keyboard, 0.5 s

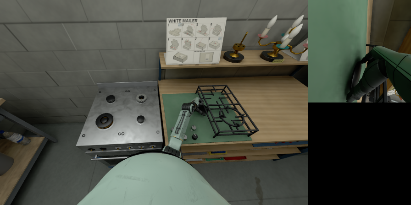R 409 755 569, 81 59 -3, 3 0 100, 76, tips 20 -9 149, 20 120 150, 8 53 90, -13 48 80. Base. Head -1 50. Camera 1641, 0 77 64, 100 0 0

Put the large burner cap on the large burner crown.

> d1 f1 x9 thumb 0 7 0 index 0 -7 0
